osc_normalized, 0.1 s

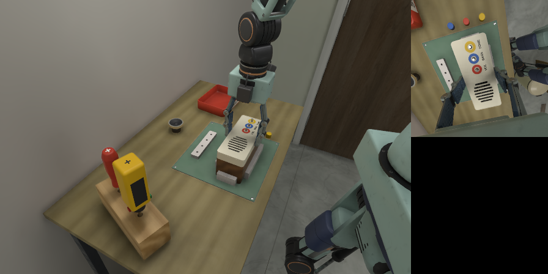R 346 -189 95, 0 1 -100, -97 26 1, 75. Camera 345 359 525, 15 -76 -64, -98 -21 2

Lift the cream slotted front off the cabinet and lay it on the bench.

[0.001, -0.001, 0.025, 0.000, 0.000, 0.000, 0.10]
